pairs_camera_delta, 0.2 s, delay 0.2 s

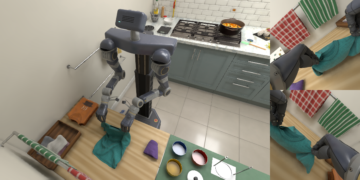R -250 249 1105, -2 88 47, -30 45 -84, 0, tips 14 43 124, 21 49 125, 2 51 127, -13 47 121, -28 49 109. L -87 302 1046, -18 83 53, 51 -38 77, 0, tips 16 -41 126, 21 -54 127, 2 -48 126, -13 -47 122, -28 -49 109. Base. Camera 1899, -6 -66 -75

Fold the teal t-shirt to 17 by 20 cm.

R: position x=+11 y=-5 z=+32 rotation rx=+1.4 ry=+0.4 rz=-0.5 thumb thumb_x=+5 thumb_y=+28 thumb_z=-14 index index_x=-2 index_y=-16 index_z=-8 middle middle_x=+2 middle_y=-10 middle_z=-5 ring ring_x=+0 ring_y=+0 ring_z=+0 little little_x=+0 little_y=+0 little_z=+0 | L: position x=+9 y=-6 z=+32 rotation rx=+1.4 ry=+0.4 rz=-0.5 thumb thumb_x=+2 thumb_y=-36 thumb_z=-16 index index_x=-2 index_y=+22 index_z=-9 middle middle_x=+3 middle_y=+9 middle_z=-6 little little_x=+0 little_y=+0 little_z=+0 | base forward=+0 left=+0 turn_left=+0.0
